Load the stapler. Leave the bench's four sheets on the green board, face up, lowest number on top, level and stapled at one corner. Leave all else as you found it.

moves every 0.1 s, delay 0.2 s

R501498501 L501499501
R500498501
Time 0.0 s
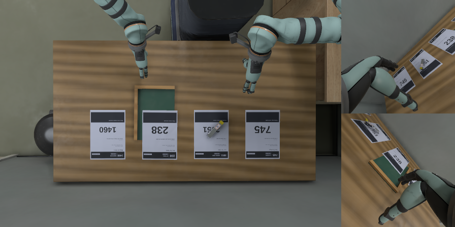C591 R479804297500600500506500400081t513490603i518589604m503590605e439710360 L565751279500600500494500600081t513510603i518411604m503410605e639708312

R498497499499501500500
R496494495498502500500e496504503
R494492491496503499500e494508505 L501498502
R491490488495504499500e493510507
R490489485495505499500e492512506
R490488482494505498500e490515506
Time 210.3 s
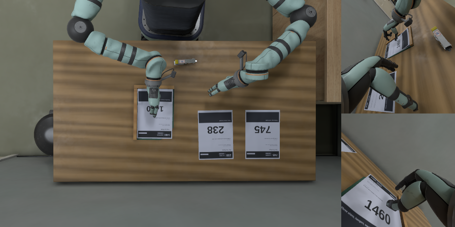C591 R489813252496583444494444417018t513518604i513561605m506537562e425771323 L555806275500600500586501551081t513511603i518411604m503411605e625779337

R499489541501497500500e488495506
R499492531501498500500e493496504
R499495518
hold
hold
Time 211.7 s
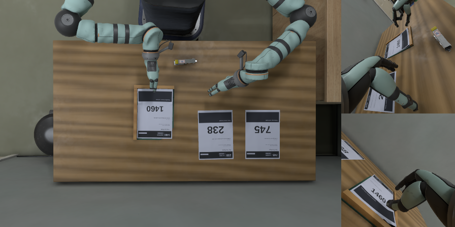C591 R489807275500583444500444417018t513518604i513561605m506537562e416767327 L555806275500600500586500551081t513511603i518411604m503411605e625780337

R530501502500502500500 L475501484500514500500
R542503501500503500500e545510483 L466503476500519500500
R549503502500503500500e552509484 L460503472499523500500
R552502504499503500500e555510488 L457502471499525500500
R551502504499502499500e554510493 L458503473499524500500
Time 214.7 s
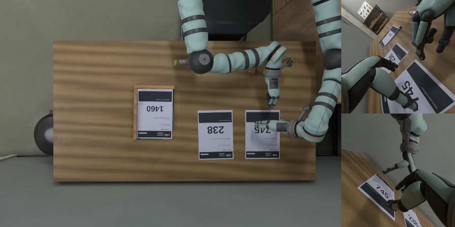C591 R605810259500583444501444417018t513518604i513561605m506537562e530775296 L605810237499600500600501500081t513511603i518411604m503411605e657782299

hold
hold
hold
hold
hold
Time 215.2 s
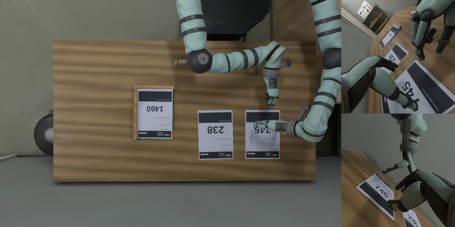C591 R604810259500583444500444417018t513518604i513561605m506537562e530775296 L604810237499600500600501500081t513511603i518411604m503411605e657782299

hold
R499500500499500500500 L499511502
R499501498497500500500 L499524502
R498501497497500500500 L499526502
R498501497497500500500 L499524502500499500500
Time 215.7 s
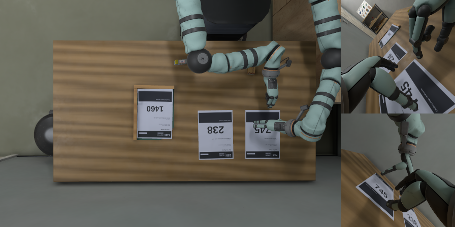C591 R604810259500582443500443418018t513518604i513561605m506537562e530775296 L604814237499600500600501500081t513511603i518411604m503411605e657784299

R498501498497500500500 L499520502
R498501499497499499500 L499515502
L499508502
R499499501499500500500
hold
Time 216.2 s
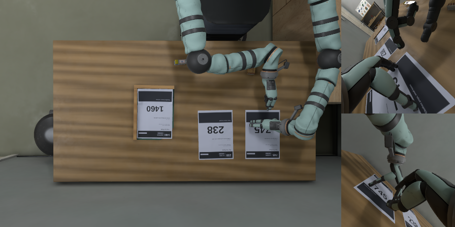C591 R603812257501579439501439421018t513518604i513561605m506537562e530776296 L603825237499600500600501501081t513511603i518411604m503411605e657791300

hold
Lm501500500
hold
R498498501
Lm501499501
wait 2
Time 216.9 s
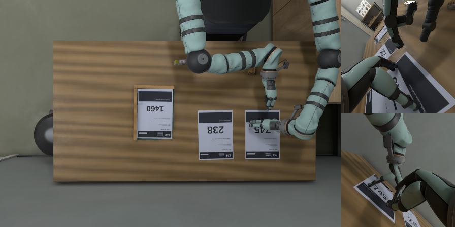C591 R603812257501579438501438421018t513518604i513561605m506537562e530776296 L604825237499600500600501501081t513511603i518411604m503411605e657791301

R499498500 Lt501492501i500502500m500508500
Lm500512500
Lt501493501i500503500
Li500506501
Lm500506500
hold
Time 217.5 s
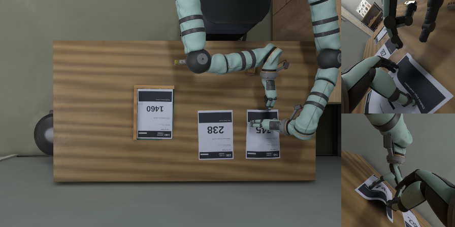C591 R603812257501579438501438421018t513518604i513561605m506537562e530776296 L603825238499600500600501501075t514504604i518414604m504418605e657791301

hold
hold
hold
R499508496
R499517490
R499520487
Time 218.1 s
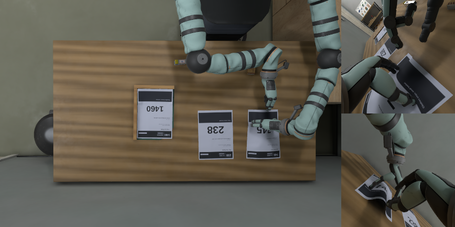C591 R603812256501579438501438421018t513518604i513561605m506537562e530776296 L603825238499600500600501501071t514504604i518419605m504421605e657791301

R498519486e503504501
R498511486
R499503486
R499500486
R500499487
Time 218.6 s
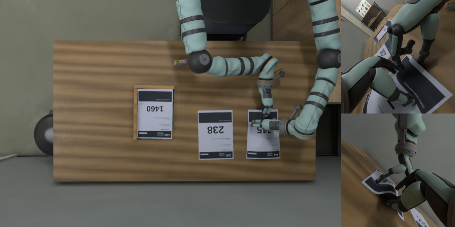C591 R603821248500579438501438421018t513518604i513561605m506537562e531779296 L603825238499600500600501501071t514504604i518419605m504421605e657791301

R500499492
R499498496
L500496501
L500491500
L500486498
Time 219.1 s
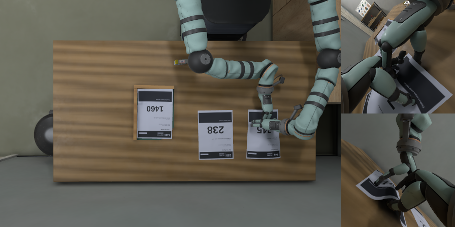C591 R603822243501579438501438421018t513518604i513561605m506537562e531779296 L603825238499600500600501501071t514503604i518419606m504421605e657791301

L499483497
R499497501 L498480496
R499496501499500500500 L500477494
R499493501497500500500 L503474493
R499492501496500500500 L504477495
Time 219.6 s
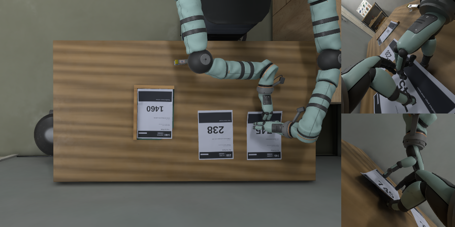C591 R603821243501579438501438421018t513518604i513561605m506537562e531779296 L604817235499600500600501501069t514503604i518419605m504423605e655787299

L502488499
hold
hold
R500491500497500500500 L519490501
R500484499494500500500 L537483500
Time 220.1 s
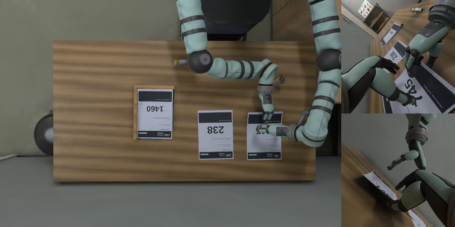C591 R603820243500576435501435424018t513518604i513561605m506537562e531778296 L605811233499600500600501501069t514503604i518419605m504423605e652781298

R500483499493500500500 L538485501
R499486499494500500500 L529491502
R499491500 L515495502
hold
R498498501
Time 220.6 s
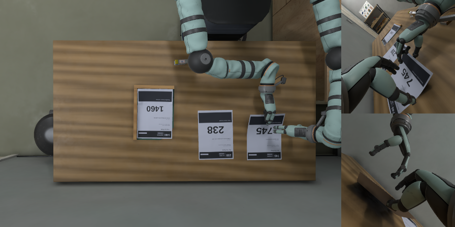C591 R603813242500570428501428430018t513518604i513561605m506537562e531777296 L621805232499600500600501501069t514503604i518419605m504423605e658778299

L499499502
hold
Rt500503500i500497500 L501498502t499502500i500498500m500494500
Rt500505500i500495500 L510498502t499507499i500493499m500489500
Ri500495500 L521498502t499508499i500492499m500489500
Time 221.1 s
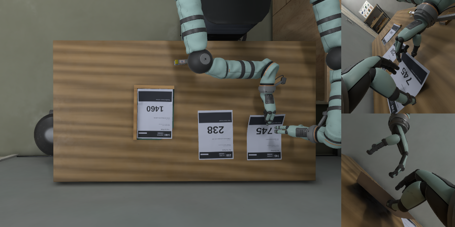C591 R603813241500570428501428430018t513518604i513561605m506537562e531777296 L621805232499600500600501501069t514503604i518419605m504423605e658778299

Rt500504500i500494500 L529499503m500493500
Rt500504500i500494500 L532499506500498500500
Rt500504500i501494500 L531498511500495500500
Rt500504500i501494500 L528498518500491499500
Rt500504500i501494500 L524499524500487499500
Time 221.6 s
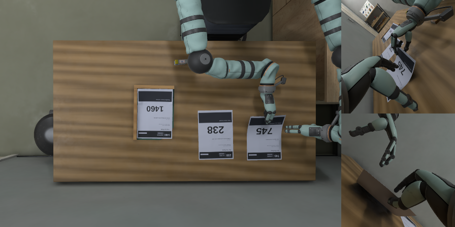C591 R603813241500570428501428430008t513524604i513553606m506537562e531777296 L635805233499600500600501503081t513511603i518412605m504411605e664777301

Rt500504500i501494500 L520499528500484500500
Rt500504500i501494499 L517499531500483501500
Rt500505500i501494499 L514499532501482500500e537501536
Rt499505500i500495499 L512499532501481500500e534496538
R499497500t499505500i500496499 L511500532500482501500
